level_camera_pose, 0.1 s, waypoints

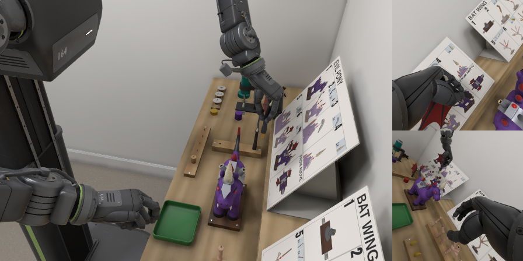R -97 534 403, 33 94 10, 90 -34 27, 30, tips 13 18 104, 20 60 105, 5 61 105, -8 34 55, -18 32 50. L 182 503 701, -1 100 -9, -86 4 51, 0, tips 14 -34 104, 18 -48 106, 2 -46 105, -10 -41 101, -23 -42 92. Base. Camera 796, 1 62 79, 100 -2 0
R476634351533594510590466527030t500500500i500500500m500500500r500500500l500500500 L546626425499600491414504551000t500500500i500500500m500500500r500500500l500500500 B500500500

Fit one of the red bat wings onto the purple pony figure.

R476634351533594510590466527031i500501500 L541627427481598503414482547000t500483492i499512495m502506497l500499501
